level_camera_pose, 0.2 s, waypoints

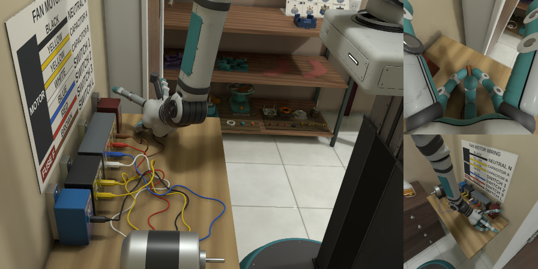R -116 541 917, -45 56 70, 74 67 -6, 85, tips 0 -119 127, 112 -36 129, 6 10 146, 12 -17 93, -15 -4 145. Base. Camera 556, 4 53 85, 100 -7 0
R471635479455556570574567494085t500500500i500500500m500500500r500500500l500500500 B500500500

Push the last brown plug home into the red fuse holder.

R471636479455556570574567494087m498506499l501508500
